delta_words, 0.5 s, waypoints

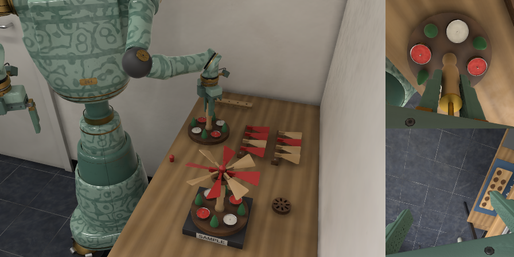R -472 532 725, 0 100 0, 97 0 22, 110. L 62 726 1122, 1 100 -1, 46 -1 -89, 23. Base. Camera 1631, 0 59 81, 100 0 0

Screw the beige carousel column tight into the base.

R right 0 L left 1 away 1 ccw 9 open 11 B500500500
